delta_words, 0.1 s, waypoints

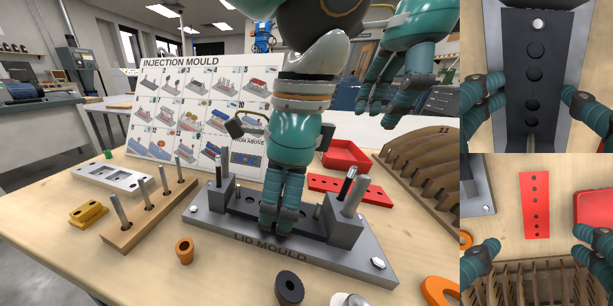R 245 54 256, 0 100 1, 38 -1 93, 70, tips 0 -44 145, 12 43 147, -12 43 147. L 72 180 178, -2 100 1, 32 0 95, 50, tips 0 31 145, 12 -36 147, -12 -36 146. Base. Head 2 27. Camera 1070, 0 45 89, 100 0 0

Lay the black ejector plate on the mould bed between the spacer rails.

R up 1 open 1t500500500i500500500m500500500 L down 2 close 14t500471490i500525494m500524495 B500500500
